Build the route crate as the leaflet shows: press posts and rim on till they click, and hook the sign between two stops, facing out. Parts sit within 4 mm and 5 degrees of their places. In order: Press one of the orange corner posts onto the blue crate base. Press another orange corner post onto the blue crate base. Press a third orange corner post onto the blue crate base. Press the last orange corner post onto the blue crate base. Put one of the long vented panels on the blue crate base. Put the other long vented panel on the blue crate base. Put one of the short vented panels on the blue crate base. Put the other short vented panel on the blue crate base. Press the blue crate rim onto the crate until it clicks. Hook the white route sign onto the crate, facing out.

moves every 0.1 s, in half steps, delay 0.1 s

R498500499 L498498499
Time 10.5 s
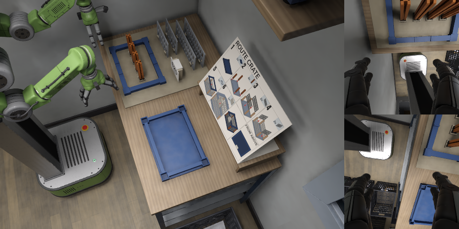C561 R419762419501600505585496552126t518426647i518574647m482574647r482426647e354727384 L405762505502600499527498404126t518574647i518426647m482426647r482574647e335727482

B499496503
B495484509
R499498496 B490469518
B487458525
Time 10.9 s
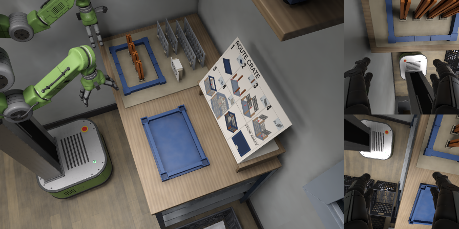C561 R420762417501600504584497554126t518426647i518574647m482574647r482426647e355727381 L403762504502600498529497404126t518574647i518426647m482426647r482574647e335727480

B485451529
L501496489 B485450529
B487456527
B490467521
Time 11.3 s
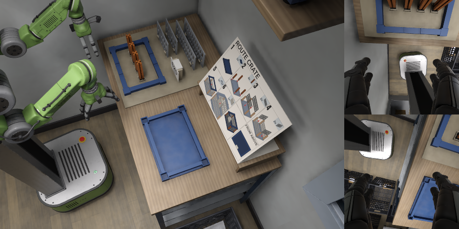C561 R422762401501600506579496561126t518426647i518574647m482574647r482426647e360727363 L399761485502600499537499407126t518574647i518426647m482426647r482574647e332727460

B494481512
hold
hold
hold
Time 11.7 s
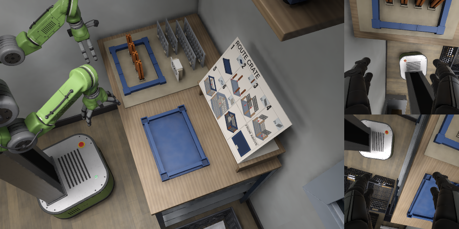C561 R424762398500600505577496563126t518426647i518574647m482574647r482426647e364727355 L397762481502600499540498408126t518574647i518426647m482426647r482574647e332727450

hold
hold
hold
hold
